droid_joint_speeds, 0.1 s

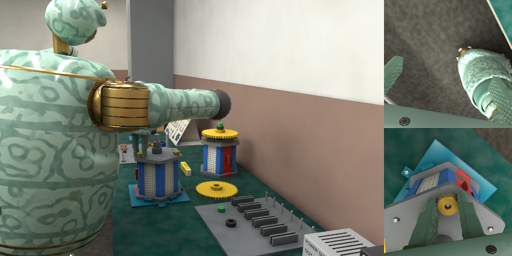R joints 96 16 -88 115 123 -113 -52, 375 -7 179, 0 1 -100, -15 99 1, 24. L joints 149 80 -117 118 156 -134 88, 381 399 323, 0 1 -100, 0 -100 -1, 110. Torso joints 268. Base. Camera -399 -734 487, 82 54 -20, 55 -83 1

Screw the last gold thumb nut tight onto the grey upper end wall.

[0.29, 0.00, -0.26, 0.03, -0.05, 0.39, 2.06, 1.00, 0.02, 0.00, 0.00, 0.00, 0.02, -0.02, 0.02, 0.00, -0.003, 0.000, 0.000, 0.00]
